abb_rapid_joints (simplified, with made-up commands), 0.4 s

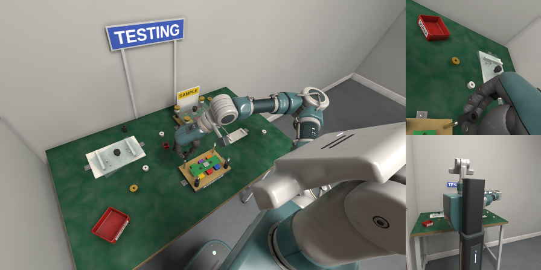R joints 105 71 -97 133 91 -55 11, 412 -117 909, 1 1 -100, 61 79 1, 9, tips 15 34 124, 24 58 125, 6 58 125, -10 43 56, -22 42 51. Torso joints 557. Base. Camera 146 170 1460, 39 -54 -75, -73 -68 12
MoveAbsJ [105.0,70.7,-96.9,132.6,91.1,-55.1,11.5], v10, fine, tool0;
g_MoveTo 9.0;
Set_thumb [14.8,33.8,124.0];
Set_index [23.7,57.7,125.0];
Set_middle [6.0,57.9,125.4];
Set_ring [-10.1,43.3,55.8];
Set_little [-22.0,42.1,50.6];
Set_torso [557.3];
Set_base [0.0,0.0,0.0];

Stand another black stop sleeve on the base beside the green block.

MoveAbsJ [103.9,71.5,-97.3,133.7,88.5,-53.4,12.0], v20, fine, tool0;
g_MoveTo 0.0;
Set_thumb [16.2,50.0,118.2];
Set_index [22.1,50.0,122.1];
Set_middle [5.4,48.4,120.8];
Set_ring [-10.2,43.5,55.7];
Set_little [-21.6,42.1,50.5];
Set_base [0.1,0.0,0.0];
